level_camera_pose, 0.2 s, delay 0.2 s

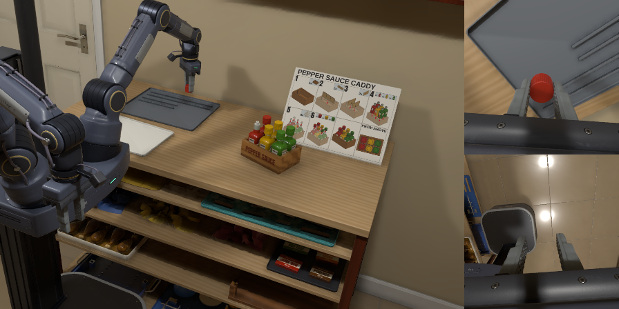R -309 720 893, 0 100 0, -39 0 -92, 40. L -123 834 1973, 0 100 1, -48 -1 88, 29. Base. Camera 962, 4 50 86, 100 -7 0
R423680473500600500461500408040 L469708743500600501452499588029 B500500500

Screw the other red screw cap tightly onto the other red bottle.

L490701723500600500468500595000
